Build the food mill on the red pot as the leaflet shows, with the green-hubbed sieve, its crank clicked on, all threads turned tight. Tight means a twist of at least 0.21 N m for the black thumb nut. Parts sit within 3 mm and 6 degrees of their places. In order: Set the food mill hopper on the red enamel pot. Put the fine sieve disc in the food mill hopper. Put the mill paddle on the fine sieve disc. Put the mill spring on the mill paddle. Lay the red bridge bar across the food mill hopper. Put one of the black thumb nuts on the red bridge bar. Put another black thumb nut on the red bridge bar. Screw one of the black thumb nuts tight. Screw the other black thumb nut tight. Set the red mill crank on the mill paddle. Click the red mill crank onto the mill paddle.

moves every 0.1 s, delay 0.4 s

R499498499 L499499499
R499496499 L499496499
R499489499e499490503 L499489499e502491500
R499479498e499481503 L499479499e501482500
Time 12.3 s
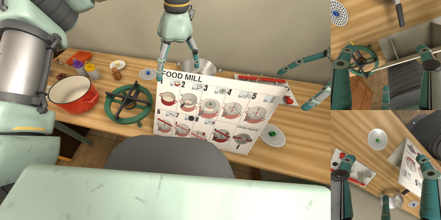C557 R608564310500600500400500508142t500418647i571541647m429541647e630499243 L508563339500600500600500492142t500582647i571459647m429459647e440518327 E504557

R498469498e499472502 L499470499e501472500
R498465498e499468502 L498465498e501468500
R498465499e499467503 L498465498e501468500
R499470499e500469504 L498470498e501471501
R499478499e501477504 L499479499e501479502
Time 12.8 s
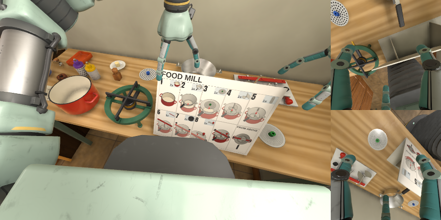C557 R608563310500600500400500508142t500418647i571541647m429541647e630498243 L508562339500600500600500492142t500582647i571459647m429459647e441517326 E504557

hold
hold
R499498499
hold
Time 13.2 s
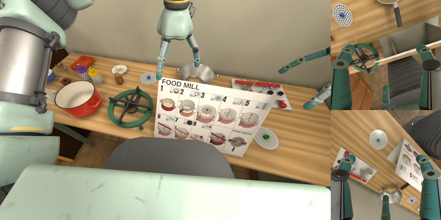C557 R608563310500600500400500508142t500418647i571541647m429541647e630498243 L508562339500600500600500492142t500582647i571459647m429459647e440517327 E504557

hold
hold
R499498498
R501497498
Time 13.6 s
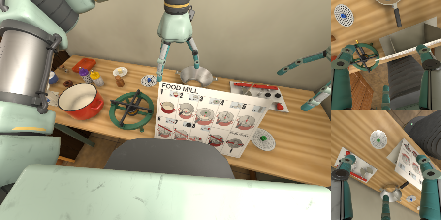C557 R608564310500600500400500508142t500418647i571541647m429541647e630500243 L508563339500600500600500492142t500582647i571459647m429459647e440518327 E504557

R504497497501500500500
R507496496502500499500
R511495495
R514495494503501499500
R517494493503501499500
R519494492504501499500
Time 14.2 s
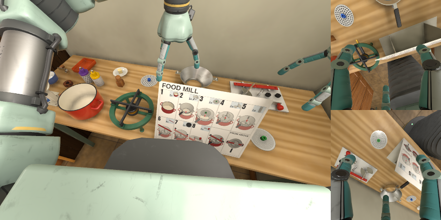C557 R609564310500600500400500508142t500418647i571541647m429541647e631500242 L508563339500600500600500492142t500582647i571459647m429459647e440518327 E504557

R522494490504500499500
R524495489504500499500
R526495488504500500500
R527496487504500500500
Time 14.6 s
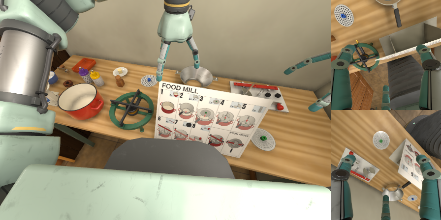C557 R613563309500600503400500509142t500418647i571541647m429541647e632502238 L508563339500600500600500492142t500582647i571459647m429459647e440518327 E504557

R527498487505500500500
R528500486505499500500
R527502486505498500500e510523480
R527504486505497500500e510526482
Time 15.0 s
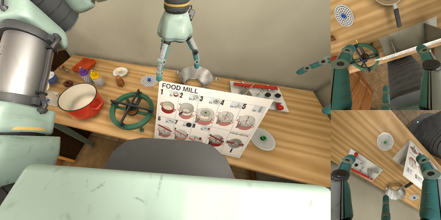C557 R621562306501600508400500509142t500418647i571541647m429541647e635506231 L508563339500600500600500492142t500582647i571459647m429459647e440518327 E504557

R526506488504497500500e511529484
R525508489504496500500e511532487
R523510491504495501500e510532489
R520513494504494501500e510535493
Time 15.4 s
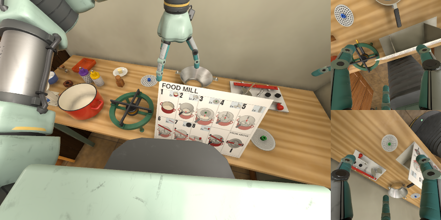C557 R630562302500599513400499508142t500418647i571541647m429541647e638512224 L508563339500600500600500492142t500582647i571459647m429459647e440518327 E504557

R517514497504493501500e510536497
R514515500504492500500e509536500
R511515504504490500500e509537506
R508515508504489499500e508536510
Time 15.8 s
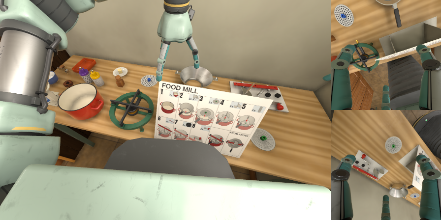C557 R637565299499598518400498503142t500418647i571541647m429541647e641522219 L508563339500600500600500492142t500582647i571459647m429459647e440519327 E504557

R505514512504488499500e508537517
R502512516504487498500e507534520
R499510520503485497500e505530525
R496507523503485496500e505524529
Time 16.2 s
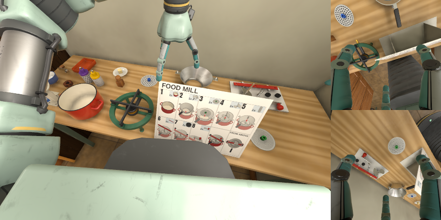C557 R642570300496597522400497494142t500418647i571541647m429541647e643533219 L508563339500600500600500492142t500582647i571459647m429459647e440518327 E504557

R494504526503484495500
R491501527503484495500
R489499528502483495500e500513536 Le503500500
R486498528500483496500e498508537
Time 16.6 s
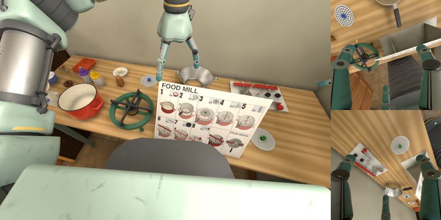C557 R643574305494597525402499480142t500418647i571541647m429541647e645542225 L508563339500600500600500492142t500582647i571459647m429459647e440519327 E504557

R483497528499482496500e498501538 Le502499500
R480497527497482497500e496495539 Le503499500
R480497524496483498500e494490536
R480497520495484499500e494487533
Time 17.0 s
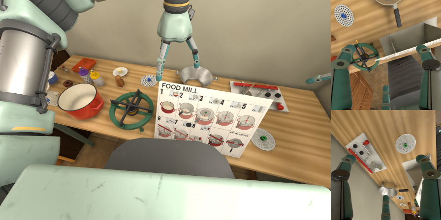C557 R642575313494596527407505464142t500418647i571541647m429541647e646547234 L508563339500600500600500492142t500582647i571459647m429459647e440518327 E504557

R482497517495485499500e494485529
R484496513494486499500e493483528
R486495511494488498500e493481524
R489493508494489498500e493480521
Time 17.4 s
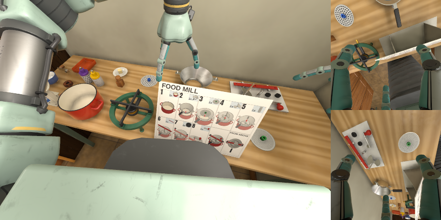C557 R636575322492597522415505447142t500418647i571541647m429541647e645545245 L508563339500600500600500492142t500582647i571459647m429459647e440518327 E504557

R491491506494490498500e493479518
R494489504495491497500e492475517
R496488503495492497500e492476514
R499487501496494496500e492475512
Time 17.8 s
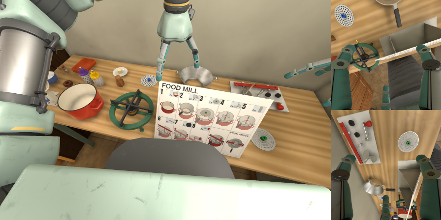C557 R632574326491598515424502435142t500418647i571541647m429541647e643539252 L508563339500600500600500492142t500582647i571459647m429459647e440518326 E504557

R501485500496495496500e492476510
R502485499496496496500e492477508
R504485498497496497500e493479507
R504486497497497497500e493480506
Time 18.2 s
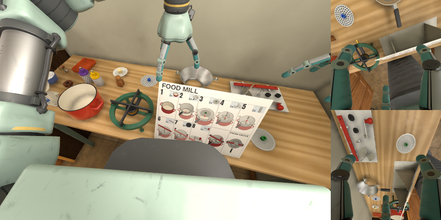C557 R630572328492599508431500427142t500418647i571541647m429541647e641532256 L508563339500600500600500492142t500582647i571459647m429459647e440518326 E504557

R505486496497498497500e494483503
R505487496498499497500e494483503
R504487496498499497500e494485503
R504488496e495487502
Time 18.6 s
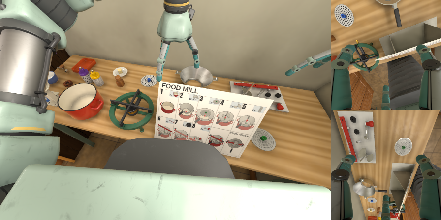C557 R631568328495600504435500424142t500418647i571541647m429541647e639526257 L508563339500600500600500492142t500582647i571459647m429459647e440518326 E504557

R503490496499499498500e495488502
R503492496
R502494497
R501495497
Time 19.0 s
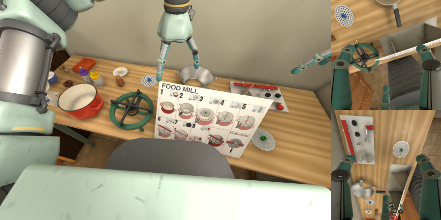C557 R633564327498600501436500423142t500418647i571541647m429541647e638521257 L508563339500600500600500492142t500582647i571459647m429459647e440518326 E504557

R500496498499500499500
R499497498
hold
hold
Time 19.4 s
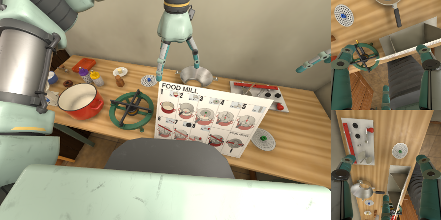C557 R634562326499600500436500423142t500418647i571541647m429541647e637519257 L508563339500600500600500492142t500582647i571459647m429459647e440518326 E504557

hold
hold
R498498498
R497497497
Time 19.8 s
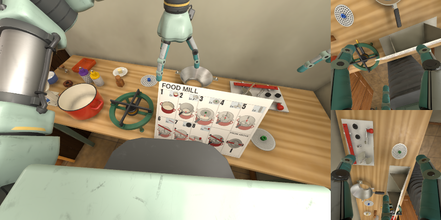C557 R635562326500600500436500423142t500418647i571541647m429541647e637518257 L508563339500600500600500492142t500582647i571459647m429459647e440518326 E504557

hold
hold
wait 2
Rt500506500i495497500m505497500 L499501505500492500500t500494500i495503500m505503500
Rt500512500i490494500m510494500 L500502511500483500500t500488500i489506500m511506500
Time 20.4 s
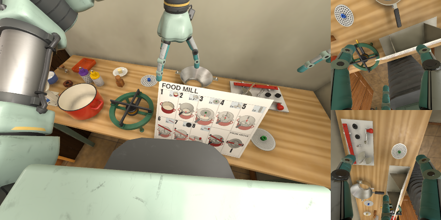C557 R634562326500600500436500423142t500418647i571541647m429541647e637518257 L508563339500600500600500492142t500582647i571459647m429459647e440518326 E504557

Rt500511500i490494500m510494500 L501505519500472500500t500488500i490506500m510506500
Rt500509499i491495499m509495499 L502506524500465500500t500491500i491505500m509505500
Rt500506500i491495500m509495500 L503507528500460500500t500494500i491506500m510506500
Rt500505500i490495500m510495500 L503507529501458500500t500495500i490506500m510506500e515513505
Rt500506500i490494500m510494500 L503507530501457500500t500495500i490505500m509505500
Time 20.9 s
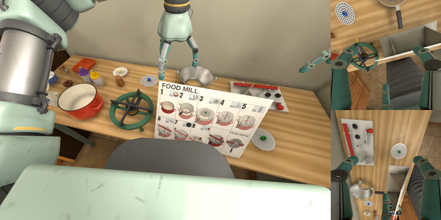C557 R634562326500600500436500423126t500429647i562535647m438535647e637518257 L509564342500600500600500505126t500571647i562464647m438464647e441519327 E504557

Rt500507500i490494500m510494500 L502507530501457500500t500493500i490505500m510506500
Rt500508500i490494500m510494500 L502507530500456500500t500493500i490506500m510506500
Rt500508500i490494500m510494500 L502508530500456500500t500492500i490506500m510506500
Rt500508500i490494500m510494500 L503507530501456500500t500492500i490506500m510506500
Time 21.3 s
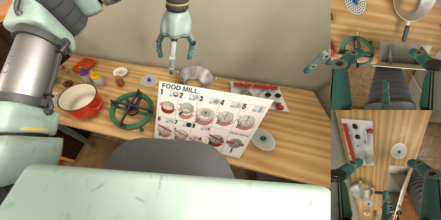C557 R634562326500600500436500423104t500436647i551529647m449529647e637518257 L510566351500600500588500547104t500564647i551471647m449471647e445522328 E504557

Rt500508500i490494500m510494500 L503508530501457500500t500491500i490506500m510506500
Rt500509500i489494500m511494500 L503507529501457500500t500491500i489506500m511506500
Rt500511500i489494500m511494500 L502508529500457500500t500490500i489506500m511506500
Rt500512500i495497500m505497500 L502509527501457499500t500488500i495503500m505503500
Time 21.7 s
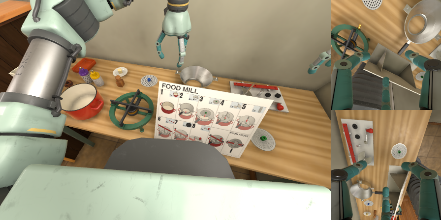C557 R634562326500600500436500423080t500446647i539522647m461522647e637518257 L511569360500600499558501582080t500554647i539477647m461478647e450525329 E504557

Rt500512500i495497500m505497500 L502512526501457498500t500488500i495503500m505503500
Rt500512500 L503516522501457496500t500487500e518522502
Rt500505498i491495497m509495497 L503519519502457494500t500495498i491505497m509505497
Rt500517493i476486488m524486488 L504524514502457492500t500482493i476514488m524514488
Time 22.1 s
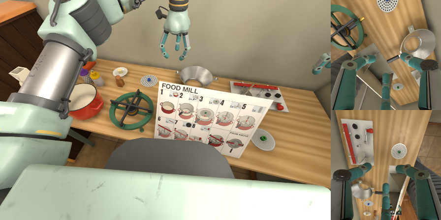C557 R634562326500600500436500423054t500459647i527516647m473516647e637518257 L513572370500600499515501599055t500542647i528484647m472484647e457527329 E504557

Rt500504499i496497498m504497498 L504528510502458490500t500497500i501500500m499500500
Rt500514496i488493494m512493494 L504531507501458487500m493496503
Rt500494504i514508506m486508506 L504532505501458485500
L504533504499459484500
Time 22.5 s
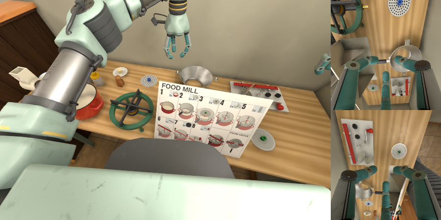C557 R634562326500600500436500423030t500471645i517510644m483510644e637518257 L514577377505600502470500595030t500529645i518490644m482490644e459534330 E504557

L504533504498459484500
L504534504497460483500m499499500e484546499
L505534505496460483500e485542497
L505534504494460482500
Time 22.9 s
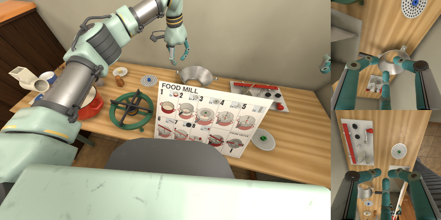C557 R634562326500600500436500423030t500474646i519511645m481511645e637518256 L517587379517598507433506574039t500528647i524486646m476487647e453547332 E504557

L504534504493461481500e488543494
L504534504491461480500e488544491
L504534505490462480500
L505534504489463479500e492544487
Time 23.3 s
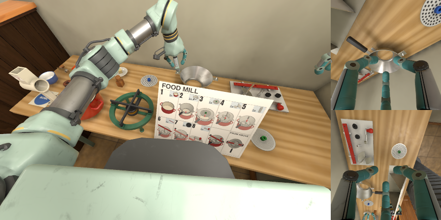C557 R634562326500600500436500423041t500471647i525514646m475514646e637518256 L519598381530595513411522539041t500528647i525486646m475486647e448561331 E504557

L505533504488465479500e494543486
L504528503489469481500
L503522502491476485500
L501514501494484490500
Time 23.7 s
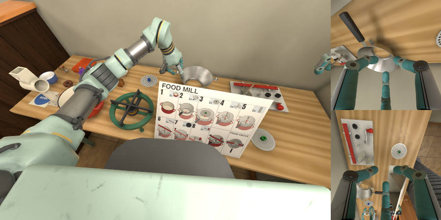C557 R634562326500600500436500423041t500471647i525514646m475514646e637519256 L521609383542589518410543499041t500528647i525486646m475486647e444575328 E504557

hold
hold
hold
hold
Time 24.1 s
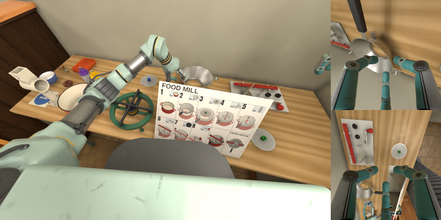C557 R634562326500600500436500423041t500471647i525514646m475514646e637518256 L523617384551583523423556469041t500528647i525486646m475486647e442586324 E504557

hold
hold
L499498498
L498497497
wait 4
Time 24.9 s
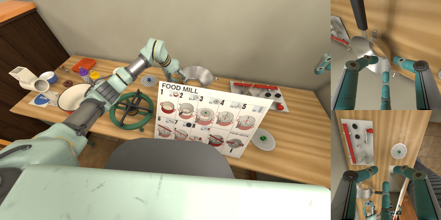C557 R634562326500600500436500423041t500471647i525514646m475514646e637518257 L523618385552582523425557466041t500528647i525486646m475486647e442587324 E504557

L504505500
L510512503
L516522505
L518527507
L519529507
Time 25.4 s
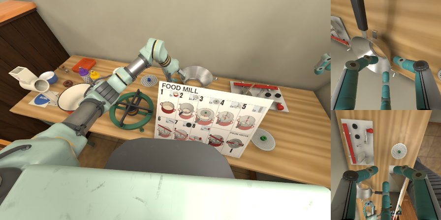C557 R634562326500600500436500423041t500471647i525514646m475514646e637518257 L523617384552582523425557466041t500528647i525486646m475486647e442587324 E504557

L517528506t500496500i497502500m504502500
L514523505t500495500i496502500
L510518504t500495500i496502500m504503500
L505511502t500497499i496502499m504502499
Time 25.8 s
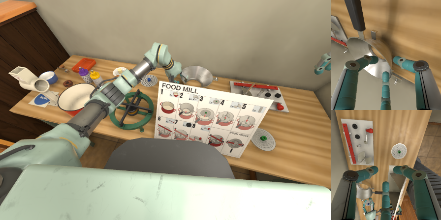C557 R634562326500600500436500423041t500471647i525514646m475514646e637518257 L528625386552582523425557466041t500528647i525486646m475486647e448589323 E504557

Lt500489496i486508494m514508494
Lt500499500i499500500m501500500
Lt500499501i500500501m500500501
Lt500500502i501499503m499500503
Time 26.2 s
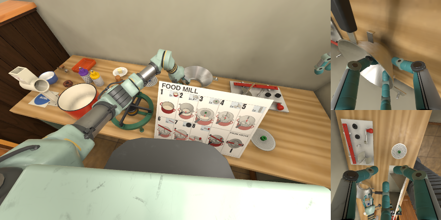C557 R634562326500600500436500423041t500471647i525514646m475514646e637518257 L532632388552582523425557466031t500523647i521488646m480488646e454590322 E504557

Lt500497501
Lt500496500i497502500m503502500
Lt500495500i496502500m504502500
Lt500495500i496502500m504502500
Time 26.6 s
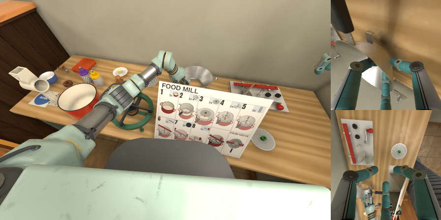C557 R634562326500600500436500423041t500471647i525514646m475514646e637518257 L532633388552582523425557466023t500519646i517490646m483490646e455591322 E504557

Lt500495500i496502500m504502500
Lt500501500i496503500m505503500
Lt500501500i496503500
Li496503500m505503500
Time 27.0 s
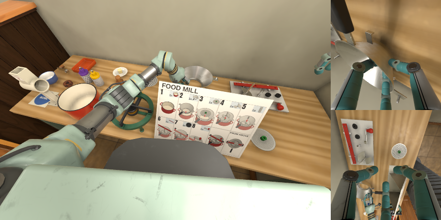C557 R634562326500600500436500423041t500471647i525514646m475514646e637518257 L532633388552582523425557466014t500514647i513492647m487493647e455591322 E504557

Li496502500m505503500
Li495502500m505503500
Lt500498499i498501499m502501499
Lt500487494i486508491m515509490
